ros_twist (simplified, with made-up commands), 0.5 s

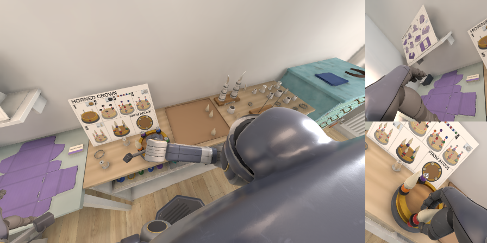R 402 -94 111, 0 1 -100, 97 -25 0, 22, tips 12 27 124, 24 64 125, 5 62 125, -10 43 56, -22 41 51. L 400 329 264, 54 17 -83, -79 -24 -56, 96, tips 15 12 123, 21 -106 124, 4 -106 125, -13 -107 122, -28 -104 102. Base. Head -37 52. Camera 93 -46 697, 50 -37 -78, -60 -80 0

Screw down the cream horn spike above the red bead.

right_twist: {linear: {x: 0.000, y: 0.001, z: 0.000}, angular: {x: 0.00, y: 0.00, z: 0.00}}
right_gripper: {position: 0.029}
right_thumb: {thumb_x: 0.000, thumb_y: -0.007, thumb_z: 0.000}
right_index: {index_x: 0.000, index_y: 0.007, index_z: 0.000}
right_middle: {middle_x: 0.000, middle_y: 0.008, middle_z: 0.001}
right_ring: {ring_x: 0.000, ring_y: 0.000, ring_z: 0.000}
right_little: {little_x: 0.000, little_y: 0.000, little_z: 0.000}
left_twist: {linear: {x: 0.000, y: 0.001, z: 0.000}, angular: {x: 0.00, y: 0.00, z: 0.00}}
left_gripper: {position: 0.096}
left_thumb: {thumb_x: 0.000, thumb_y: 0.000, thumb_z: 0.000}
left_index: {index_x: 0.000, index_y: 0.000, index_z: 0.000}
left_middle: {middle_x: 0.000, middle_y: 0.000, middle_z: 0.000}
left_ring: {ring_x: 0.000, ring_y: 0.000, ring_z: 0.000}
left_little: {little_x: 0.000, little_y: 0.000, little_z: 0.000}
cmd_vel: {linear: {x: 0.000, y: 0.000}, angular: {z: 0.000}}
head: {pan: 0.00, tilt: 0.00}
